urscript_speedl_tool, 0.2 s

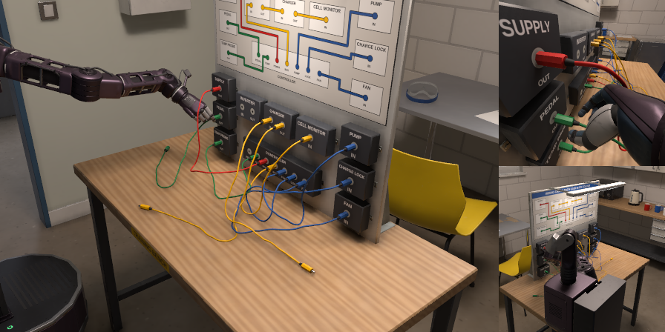R -133 592 1545, 51 78 35, 58 -1 -82, 14, tips 13 20 104, 12 58 105, 6 36 61, -8 33 54, -18 32 49. Base. Camera 1568, 0 45 89, 100 0 0

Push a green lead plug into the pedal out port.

speedl(in_tool([-0.002, 0.000, -0.003, 0.00, 0.00, 0.00]), a=5)
rq_move(215)
set_thumb([-0.001, 0.009, 0.006])
set_index([-0.001, -0.006, 0.006])
set_middle([0.000, 0.000, 0.000])
set_ring([0.000, 0.000, 0.000])
set_little([0.000, 0.000, 0.000])
set_base([0.000, 0.000, 0.00])
